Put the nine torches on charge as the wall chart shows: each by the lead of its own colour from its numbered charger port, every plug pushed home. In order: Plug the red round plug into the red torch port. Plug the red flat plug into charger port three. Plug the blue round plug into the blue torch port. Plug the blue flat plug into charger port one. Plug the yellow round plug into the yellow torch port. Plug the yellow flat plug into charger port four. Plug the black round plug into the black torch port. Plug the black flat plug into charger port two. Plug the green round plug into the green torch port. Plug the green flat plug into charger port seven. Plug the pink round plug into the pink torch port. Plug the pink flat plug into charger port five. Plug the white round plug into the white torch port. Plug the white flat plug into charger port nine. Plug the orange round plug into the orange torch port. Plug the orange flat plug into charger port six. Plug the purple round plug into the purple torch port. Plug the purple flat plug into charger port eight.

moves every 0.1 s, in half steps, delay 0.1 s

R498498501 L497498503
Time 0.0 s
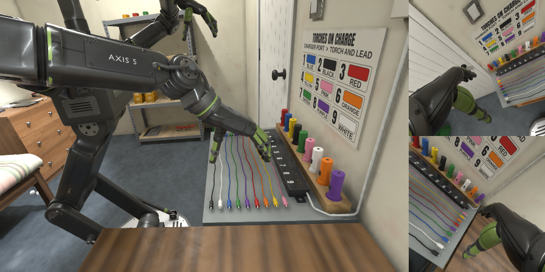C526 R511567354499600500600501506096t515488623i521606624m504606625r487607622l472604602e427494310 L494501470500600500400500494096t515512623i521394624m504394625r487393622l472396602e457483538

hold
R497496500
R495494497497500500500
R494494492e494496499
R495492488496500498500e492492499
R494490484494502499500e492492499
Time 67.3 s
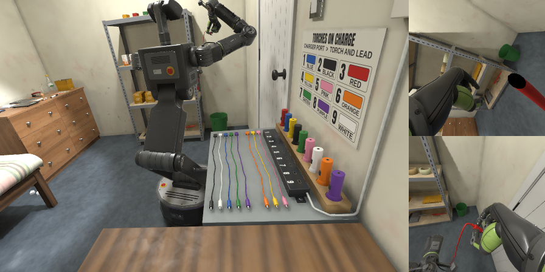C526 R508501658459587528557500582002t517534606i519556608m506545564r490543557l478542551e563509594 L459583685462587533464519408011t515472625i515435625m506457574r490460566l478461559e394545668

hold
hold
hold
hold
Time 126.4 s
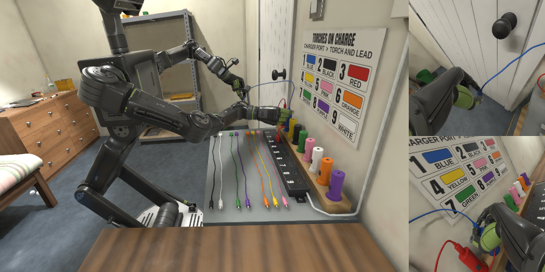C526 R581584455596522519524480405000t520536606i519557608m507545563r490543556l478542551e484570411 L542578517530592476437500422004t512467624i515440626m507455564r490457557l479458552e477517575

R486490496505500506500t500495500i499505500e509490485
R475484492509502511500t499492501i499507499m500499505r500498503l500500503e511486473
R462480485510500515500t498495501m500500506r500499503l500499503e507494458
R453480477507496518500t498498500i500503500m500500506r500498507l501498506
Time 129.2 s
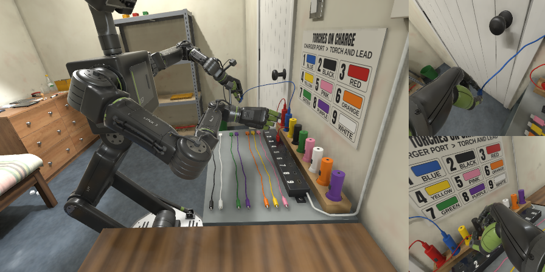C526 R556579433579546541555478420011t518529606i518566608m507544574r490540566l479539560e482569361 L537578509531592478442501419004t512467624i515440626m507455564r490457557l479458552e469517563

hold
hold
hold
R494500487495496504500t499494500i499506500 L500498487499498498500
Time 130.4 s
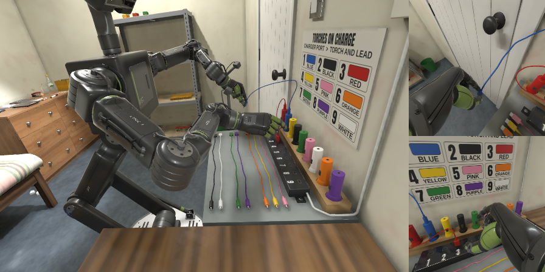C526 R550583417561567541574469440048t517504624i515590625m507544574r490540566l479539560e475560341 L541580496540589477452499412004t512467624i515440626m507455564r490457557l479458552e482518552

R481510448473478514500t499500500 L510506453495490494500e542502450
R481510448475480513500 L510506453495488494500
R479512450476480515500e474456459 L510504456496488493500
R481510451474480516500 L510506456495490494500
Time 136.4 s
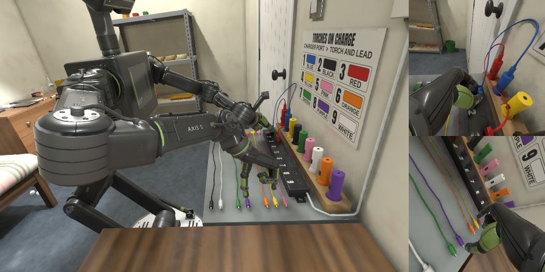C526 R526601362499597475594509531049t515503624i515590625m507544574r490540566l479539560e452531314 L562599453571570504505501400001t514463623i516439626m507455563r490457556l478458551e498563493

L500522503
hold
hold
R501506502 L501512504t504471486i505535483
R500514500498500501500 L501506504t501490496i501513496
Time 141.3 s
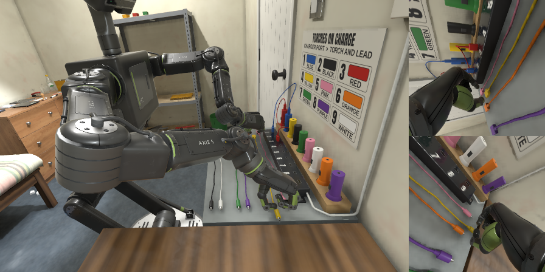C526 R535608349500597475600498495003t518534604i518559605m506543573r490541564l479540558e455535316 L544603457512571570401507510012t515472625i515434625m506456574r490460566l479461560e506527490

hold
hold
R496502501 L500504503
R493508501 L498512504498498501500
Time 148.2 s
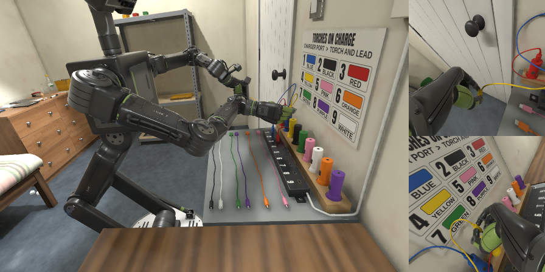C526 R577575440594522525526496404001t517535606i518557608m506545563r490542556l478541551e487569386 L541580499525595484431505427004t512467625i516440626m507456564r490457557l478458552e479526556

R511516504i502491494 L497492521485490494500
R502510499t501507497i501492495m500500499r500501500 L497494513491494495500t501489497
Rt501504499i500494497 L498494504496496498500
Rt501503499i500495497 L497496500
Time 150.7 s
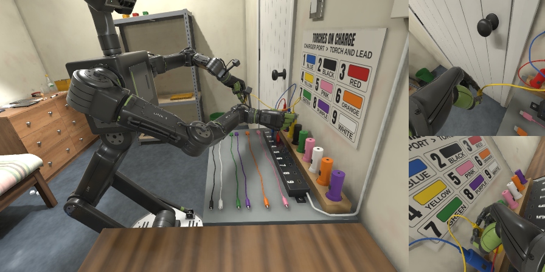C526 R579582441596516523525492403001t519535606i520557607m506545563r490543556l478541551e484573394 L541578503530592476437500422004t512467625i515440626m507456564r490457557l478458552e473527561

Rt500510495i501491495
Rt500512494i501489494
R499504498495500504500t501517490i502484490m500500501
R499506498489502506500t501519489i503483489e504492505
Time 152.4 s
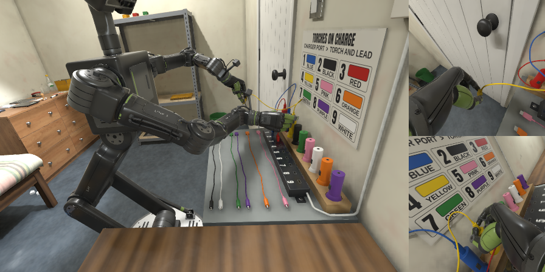C526 R579584441596520521525483405000t521537606i518557608m506545562r490543556l478541551e485571394 L541578503530593476437500422004t512467625i515440626m507456564r490457557l478458552e473527561

Rt499513492i503488492m500499503r500499502l501500501
Rt498502498i501499497m500498507r500499503l501499503
Rt497493500i499507500m500500508r500498508l501497506
Rt497491501i499508500m500500508r500498507l501498507
Rt497491502i499508501l500499505
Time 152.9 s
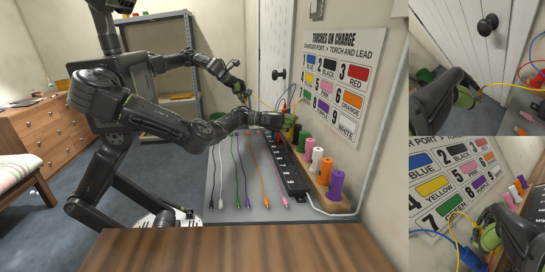C526 R579584441596521521525483405004t519534606i518561607m506544570r490541562l479539556e485571394 L541578503530592476437500422004t512467625i515440626m507456564r490457557l478458552e473527561

Rt499497500i500503500
Rm500500502r500500502l500500501
Ri500499500
R497496497503500500500
R495494497 L499498496
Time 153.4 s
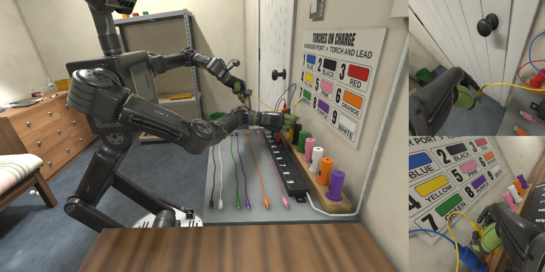C526 R579584441596521521525483405011t517528606i518566607m506543574r490540566l479539559e485571394 L541578503530593476437500422004t512467625i515440626m507456564r490457557l478458552e473527561

R486490496504502505500e505494491 L498498488499498498500
R475486492506502511500e505494481 L501500479497496497500
R465482485506500516500e502500465 L502502465497494497500
R457482476501496517500 L502502455497492497500
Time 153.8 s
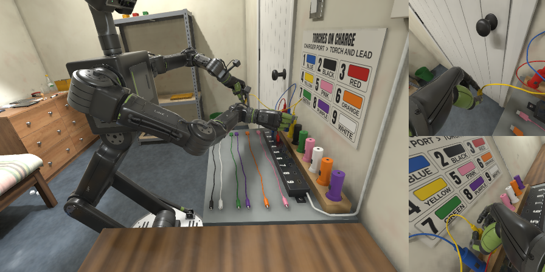C526 R576582440595525521525488404011t517528606i518565608m506543575r490540566l479539560e486571391 L541579500531592475439500421004t512467625i515440626m507456564r490457557l478458552e475527560

R452484467494488515500 L502502449496492495500
R449486459489482512500 L503502451496492495500e541504461
R446488454483478511500 L503504451496490495500e543502457
R446490454482474510500 L502504449496490495500
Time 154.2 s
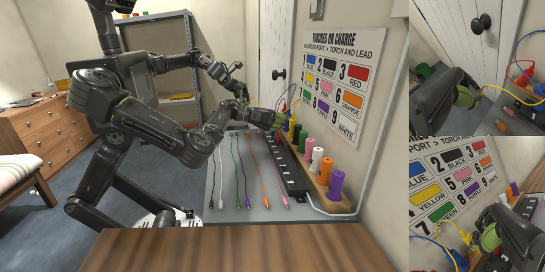C526 R565580433589536528535486407011t517528606i518565608m506543575r490540566l479539560e484572376 L542580490535590475444499417004t512467625i515440626m507456564r490457557l478458552e483528552

R446496454479474509500e482486406 L502504449496492495500
R448498455478476511500e480476413 L505500449496490495500
R450502455477478513500 L503504451496490495500
R450506455477478513500 L502504449496492495500
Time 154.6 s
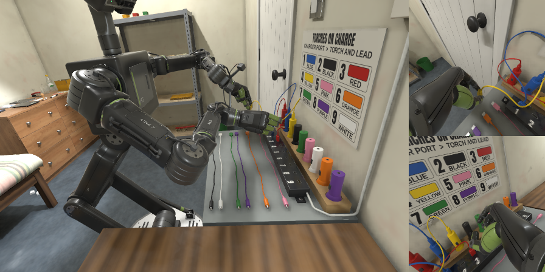C526 R554580424579549537553476419011t517528606i518565608m506543575r490540566l479539560e480569357 L544581479540588475450498413004t512467625i515440626m507456564r490457557l478458552e491530543

R450508455476478515500 L502504449496492495500
R450508458476478515500 L504502448496490495500
R451510460476480515500e472464438 L505502449496490495500e528508446
R450510458476480515500e470462439 L503504451496492495500e521508447
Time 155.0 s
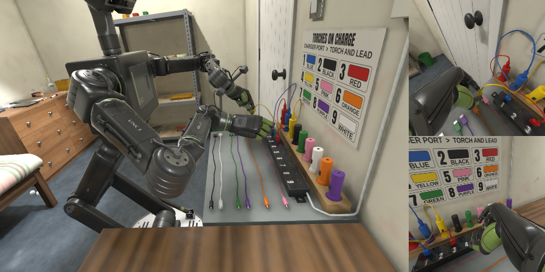C526 R543583415567564539568470433011t517528606i518565608m506543575r490540566l479539560e473564341 L545582468544586475456497410004t512467625i515440626m507456564r490457557l478458552e498533532

R452510457476480515500e466462443 L502504452496492495500e522510448
R451510460476480515500e463464445 L503504451495490494500e520514445
R451510460476480515500e461462449 L503502451495490494500e517512445
R451510460476480515500e459462453 L503504451496492495500
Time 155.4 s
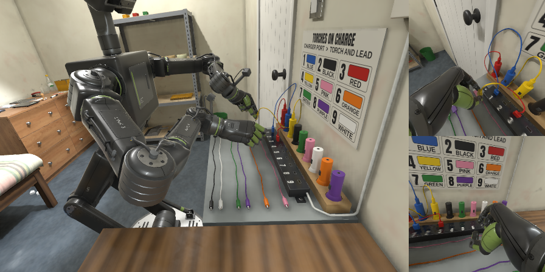C526 R532586406553577535580467450011t517528606i518565608m506543575r490540566l479539560e466556329 L546583458549584476462496408004t512467625i515440626m507456564r490457557l478458552e502535521

R453510461476480515500e459462456 L502504452496492495500
R453510461476480515500e459460459 L503504453496490495500
R450512461476480515500 L505502452496490495500
R451510463477480516500 L505502452496492495500
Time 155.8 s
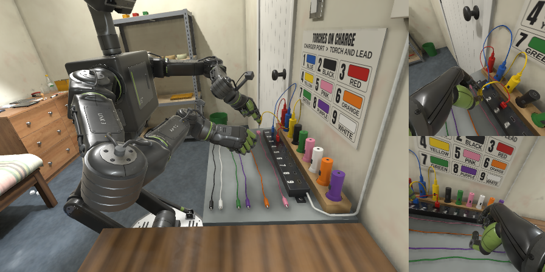C526 R521589396540588527590469468011t517528606i518565608m506543575r490540566l479539560e457548320 L547584447553582477469494405004t512467625i515440626m507456564r490457557l478458552e505538509

R452510464478478518500 L503504453495492494500
R454510463478478518500 L502504455495492497500
R455510464482476520500 L503502456495494497500e498520453
R456512466484474521500 L504502458495496497500e496522454
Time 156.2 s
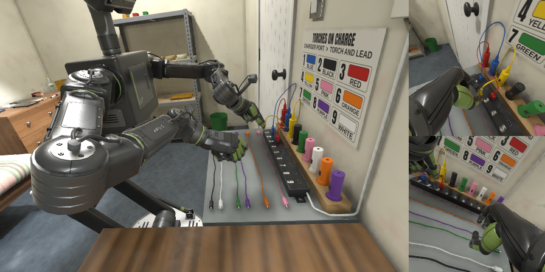C526 R510592388524595518597478488011t517528606i518565608m506543575r490540566l479539560e446541313 L548585436557579478474492404004t512467625i515440626m507456564r490457557l478458552e505541497

R456510466482474522500 L505504459495494497500e493524454
R455510464482474522500 L510506458495490494500e491524448
R454512463484474521500 L521512462492484491500e485538440
R451514463482476520500 L533518471493478488500e478548438
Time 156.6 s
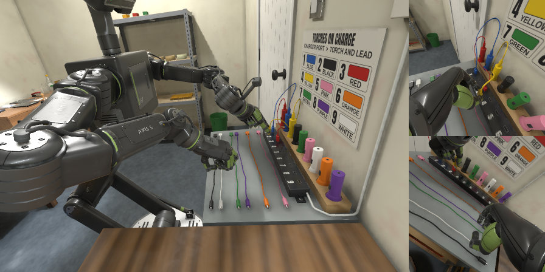C526 R500595380505599509599494508011t517528606i518565608m506543575r490540566l479539560e435534309 L550587427561576479480489403004t512467625i515440626m507456564r490457557l478458552e504546487

R451512463482476520500 L539522481493476488500t503489497i502510497r500500499e473548442
R451512463482476520500 L537526488493480488500t503487496i502512496m500499499e474540449
R452514464483476517500 L523524497492486491500t503485495i502514495e481530467
R454514466484478516500 L508518501t503483495i502515495e488522482
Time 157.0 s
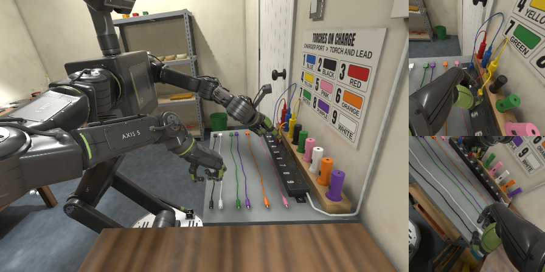C526 R489598371491599496596510526011t517528606i518565608m506543575r490540566l479539560e425531307 L559592423569571485495485401004t512467625i516440626m507455564r490457557l478458552e498555475

R460510473487482513500 L501508504t503485495i502514496m500500499l500500499
R471506480490486510500 L498500504499500498500t503490497i502509497
R484502490494492505500 Li502510497
Lt502490497m500500501l501500500
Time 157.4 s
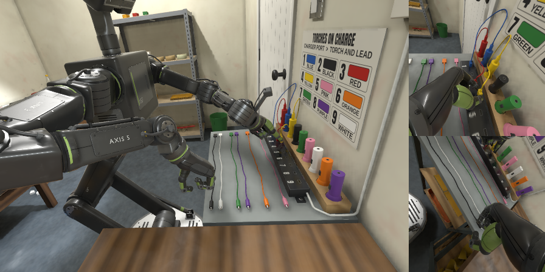C526 R482601365483598487591521536011t517528606i518565608m506543575r490540566l479539560e419529307 L559594423570569485496483401004t513466624i516440626m507455563r490457556l478458551e497558474

hold
L498498501
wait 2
R498498504
R499500506 L498496504
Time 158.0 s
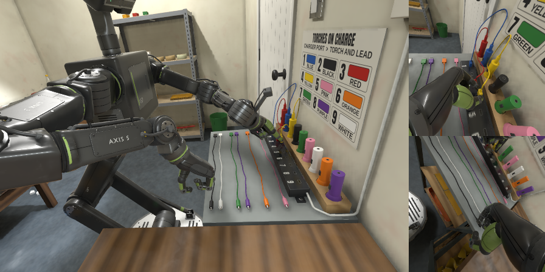C526 R481601365483598486591521536011t517528606i518565608m506543575r490540566l479539560e419529307 L559594423571569485496483401004t513466624i516440626m507455564r490457556l478458551e497558474

R499500506
R498498504
L500498503
hold
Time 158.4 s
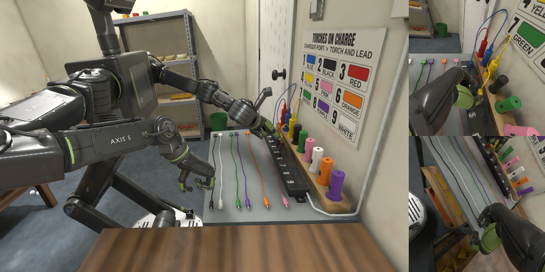C526 R482601365483598486591521537011t517528606i518565608m506543575r490540566l479539560e419529307 L559594423570569485496483402004t513466624i516440626m507455564r490457556l478458551e497558474

Rt499491501i499510500 L498500501502496499500
Rt497484508i497520511 L496506501502490499500
Rt498481515i497523518 L493512501502488499500
Rt502483515i499515514 L494512502502492499500
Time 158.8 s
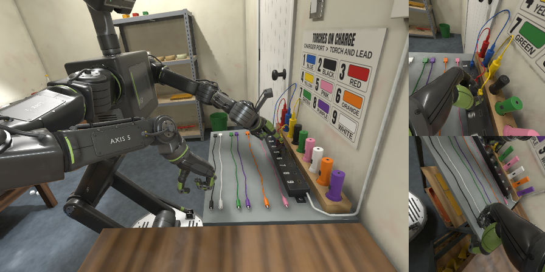C526 R482601365483598486591521536030t516517612i515580615m506544575r490540566l479539560e419529307 L559595423571569489501484401004t513466624i516440626m507455564r490457556l478458551e496559472

Rt501490509 L497506505
Rt501497503 L498502510
Rt500499501 L498502507503500500500
L497502500513500500500
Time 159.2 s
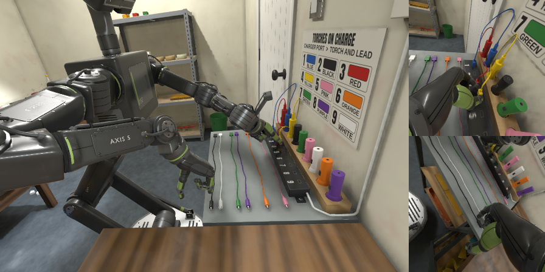C526 R481601365483598486591521536047t517505624i515590625m506544575r490540566l479539560e419529307 L559597424572569491503485401004t513467624i516440626m507455564r490457556l478458551e494561471

Rt498498500 L498502494521500501500t501489497l500500501
Rt498499500 L499502493521500501500t500487496i501512496
L501502494517500502500t501486495i502514495m500500499
Lt501484495i502516495
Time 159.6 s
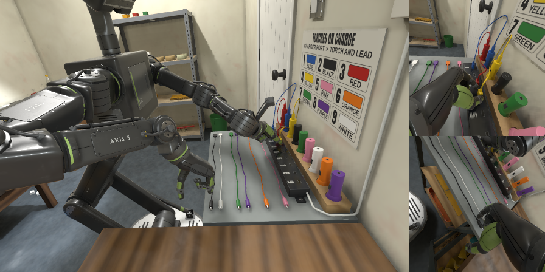C526 R481601365483598486591521536049t515503624i515590625m506544575r490540566l479539560e419529307 L559597423572569501503498400004t514466624i516440626m507455564r490457556l478458551e493559465

L498502501503500500500t501483494i503518494l500500499
Lt501481493i503519493
hold
L500500503
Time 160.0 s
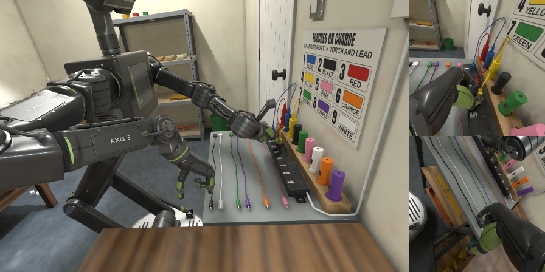C526 R481601365483598486591521536049t515503624i515590625m506544575r490540566l479539560e419529307 L559597423572569503503501400003t513466624i517440626m507455563r490457556l478458551e492559463

L501500502500500503500
L501502502499500508500
L503506500499500508500
L502508499499500506500
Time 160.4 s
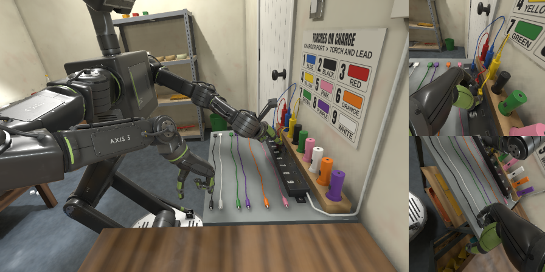C526 R481601365483598486591521536049t515503624i515590625m506544575r490540566l479539560e419529307 L559597422570572503503501400003t513466624i517440626m507455563r490457556l478458551e492558462

L500510500
hold
hold
L500510503
L501514502t504472489i504529487m500500501l501500501
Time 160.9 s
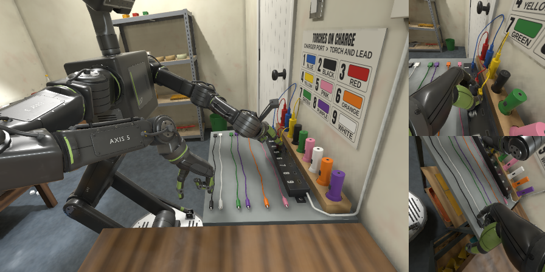C526 R481601365483598486591521536049t515503624i515590625m506544575r490540566l479539560e419529307 L559598422569572503503501400003t513465624i517440626m507455563r490457556l478458551e491558461

L501516502t506461479i506540477
L500518500t506460479i507540477
L500522500i508540476
L501524502m500500499
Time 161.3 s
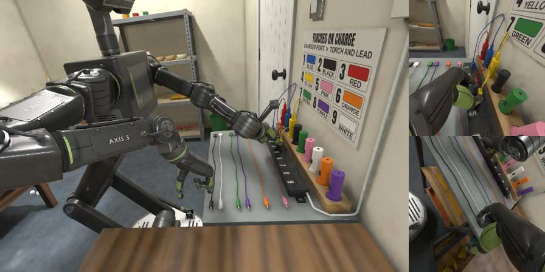C526 R481601365483598486591521536049t515503624i515590625m506544575r490540566l479539560e419529307 L559598422569572503503501400002t513464624i517440626m507455564r490457556l478458551e491558460

L501522502
L500522503
L500522503t507462479i508542475l500500499
hold
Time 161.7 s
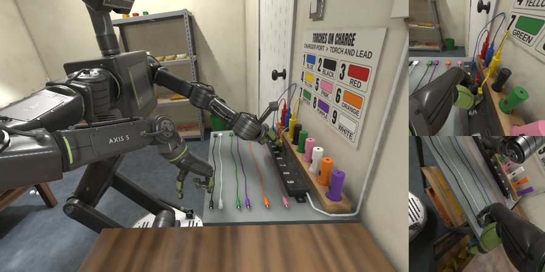C526 R481601365484598486591521536049t515503624i515590625m506544575r490540566l479539560e419529307 L559599422570572503503501400001t514463623i516439626m507455563r490457556l478458551e490558460

hold
hold
R501506502497500500500 L503514503t504471487i505534484e499496496
R501514502496502498500 L501506504t501490497i501513497e503494500
R500522500496502495500 L501504504t500501500i500499500
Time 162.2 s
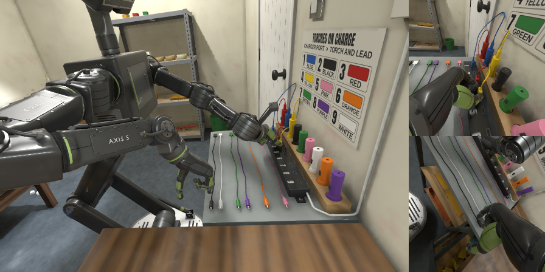C526 R481601365484598485591521536049t515503624i515590625m506544575r490540566l479539560e420529307 L559600422569572503503501400001t515463623i517438626m507455563r490457556l478458551e491558460

R500524497495502494500 L498504504498500504500t500503500i500497500
R496516485496502493500 L484496503499502508500t500504499i500495499
R494506474495500491500 L470482501500504510500t500506500i499496499m500501505r500501502l500501503
R491500464494502489500 L463474505503508513500t500506501i499499499m500502507r500502506e516492526
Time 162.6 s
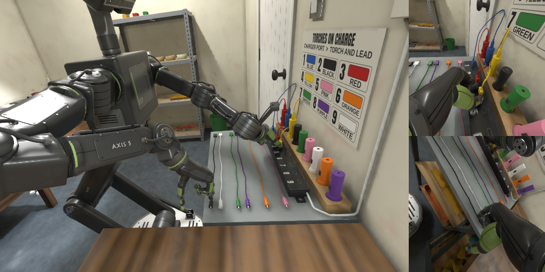C526 R481606364487598483592518534049t515503624i515590625m506544575r490540566l479539560e419530307 L558600422567574502502501400007t515466623i516435626m507455563r490457556l478458551e492558461

R491500464494502489500 L464474509507514515500t500504501m500501508r500501505l501502506e533460530
R493498467491504489500 L470478520514518517500i499502500m500500503r500501503l501501503e539436535
R497498474488504489500 L474484529520520515500m499500502r500500502e534436532
R499498486491504492500 L476486530521524516500m499500502r500500502l500500502e527444530
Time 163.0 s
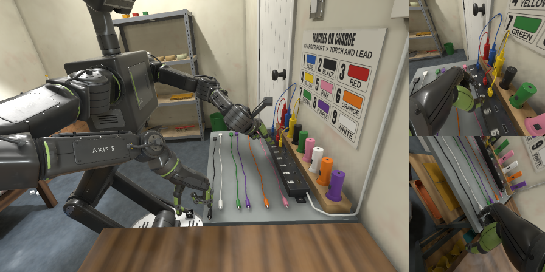C526 R480606356495597478594512532049t515503624i515590625m506544575r490540566l479539560e411527308 L551595424559581501492506400012t515472624i515434626m507456570r490459562l479460556e498551469

L477484529521524516500m500501503r500500502l500500503e520452528
L477484529521524516500m500500502r500500502l500500502e516456526
L474484529521524516500m500500502r500500502l500500502e513458523
L474486529521526516500e512462524
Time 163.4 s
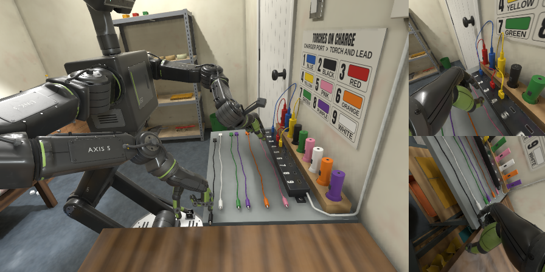C526 R480606353497597474595510530049t515503624i515590625m506544575r490540566l479539560e410526308 L545593430551586504474520406011t515472624i515434626m506457573r490459564l478460558e503541476

L476486527521524516500m500499501e509466524
L478488523517520514500r500501501e507472521
L482488520515516511500
L489492512508510506500
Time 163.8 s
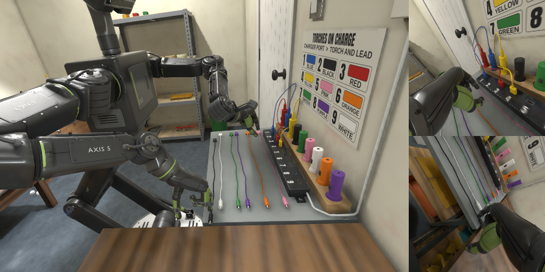C526 R480606353497597474595510530049t515503624i515590625m506544575r490540566l479539560e410527308 L540591435542590510455530416011t515472624i515434626m506456574r490459566l478460559e505533481

hold
hold
R498492501505498503500t500501499i500498497 L492500506505504503500
R498486501510496510500t501507494i500489484 L483502511509510508500
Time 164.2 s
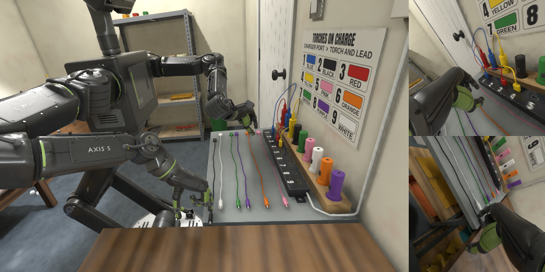C526 R480606353497597474595510530049t515503624i515590625m506544575r490540566l479539560e410527308 L539590437540591511450532419012t515472624i515434626m506456574r490460566l478460559e505532483

R503482503509498508500t501512485i501489483 L474506516516514513500e501488504
R504482505505502503500t500510484i501491487 L467508519520518518500e501482502
R507490502502506499500t500509488i501491496 L464510519521520519500e501484504
R508500501499510496500t501510495i501490499 L462510520522520521500e500492503
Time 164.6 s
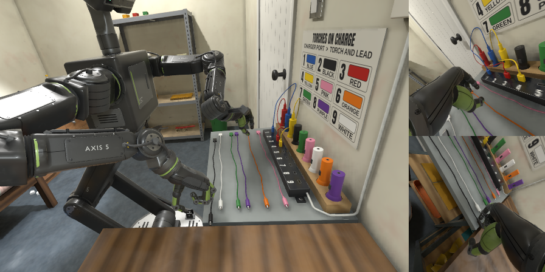C526 R481603354493598480594513531030t516515611i516577608m506544575r490540566l479539560e408525308 L534592440533593517440535428012t515472624i515434626m506456574r490460566l478460559e506529484

R508504501496512495500t501510498i501493500 L462510520524520519500e502488499
R508504501496512495500t501509500i500495500 L464512522524520519500
R508504501497512497500t500499500i500498500m500500499r500500499 L464510522522522521500
R510504500496512495500t500501498i501493497m500500497r500500498l500501498 L462510520522520521500
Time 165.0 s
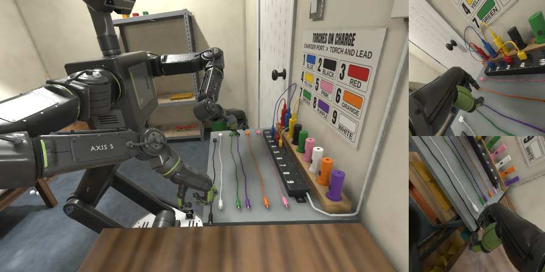C526 R483604353494598479597511523015t517526606i517568608m506544575r490540566l479539560e411527308 L526594444524593529425536445012t515472624i515434626m506456574r490460566l478460559e506527484

R510504500496512495500t501500500i500498500m499500500r499500500l500501500 L462510520522520518500
R508504501498512494500t501503501m500500501r500500501l500500501 L462512520522520518500
R507504499496512493500t500501500i500499500r500500501 L462512520522520521500
R507502499496512493500t500508497i501492497m500500498r500500498l500500498 L462512520522520521500e499496493
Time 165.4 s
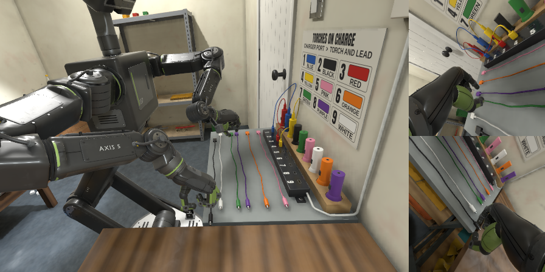C526 R485606353495597478599508514012t518527606i518564607m506543574r490540566l479540559e415529307 L518597449516589542413533464012t515472624i515434626m506456574r490460566l478460559e506527485

R508502501496512493500t500501500i500501501m500500501r500499500l501500500 L462512520521520519500e498494488
R510504500496514493500t500500501m500500501r500500501l500500501 L462512520521520519500e498498488
R510504500496514493500i499505502r500500501l500500501 L461512522524522519500e498504488
R510502502498512494500 L460512520524522519500
